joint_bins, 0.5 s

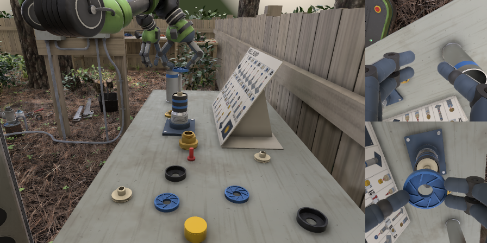R joints -30 0 106 -39 -92 -113, 462 -83 216, 0 -1 -100, -72 70 -1, 40, tips 0 -28 129, 12 29 131, -12 29 130. L joints -4 -1 103 -16 -65 -154, 522 222 192, 0 0 -100, 94 34 0, 29, tips 0 24 145, 12 -23 147, -12 -23 146. Torso joints 816. Base. Camera -17 -781 365, 53 76 -37, 82 -57 1

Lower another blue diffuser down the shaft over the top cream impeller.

127 128 127 128 128 129 50 128 128 128 128 128 128 128 128 128 128 128 128 128 128 128 59 128 128 128 128 128 128 128 128 128 128 128 128 128
